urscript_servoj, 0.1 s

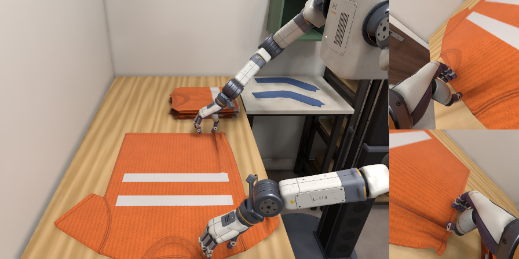R joints 30 39 -68 91 9 -52 68, 520 -191 836, 0 0 -100, 100 0 0, 43, tips 15 21 124, 21 78 125, 4 80 125, -12 80 122, -27 82 109. L joints 7 46 -22 78 40 -36 12, 520 425 836, 0 0 -100, -100 0 0, 43, tips 15 -21 124, 21 -77 125, 4 -80 125, -12 -80 122, -28 -81 109. Torso joints 881. Base. Camera 615 990 1570, -3 -85 -52, -100 3 1
servoj([0.5222, 0.6877, -1.1951, 1.5857, 0.1496, -0.9018, 1.1878]) # right
rq_move(140) # right
set_thumb([0.015, 0.021, 0.124]) # right
set_index([0.021, 0.078, 0.125]) # right
set_middle([0.004, 0.080, 0.125]) # right
set_ring([-0.012, 0.080, 0.122]) # right
set_little([-0.027, 0.082, 0.109]) # right
servoj([0.1135, 0.7957, -0.3926, 1.3669, 0.6973, -0.6243, 0.2020]) # left
rq_move(141) # left
set_thumb([0.015, -0.021, 0.124]) # left
set_index([0.021, -0.077, 0.125]) # left
set_middle([0.004, -0.080, 0.125]) # left
set_ring([-0.012, -0.080, 0.122]) # left
set_little([-0.028, -0.081, 0.109]) # left
set_torso([0.881])
set_base([0.000, 0.000, 0.0000])

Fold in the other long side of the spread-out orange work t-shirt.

servoj([0.5096, 0.6771, -1.1955, 1.5632, 0.1311, -0.8853, 1.1958]) # right
rq_move(123) # right
set_thumb([0.015, 0.014, 0.124]) # right
set_index([0.021, 0.080, 0.125]) # right
set_middle([0.004, 0.079, 0.125]) # right
servoj([0.1157, 0.7829, -0.3997, 1.3399, 0.6971, -0.6028, 0.1900]) # left
rq_move(124) # left
set_thumb([0.015, -0.015, 0.124]) # left
set_index([0.021, -0.079, 0.125]) # left
set_middle([0.004, -0.079, 0.125]) # left
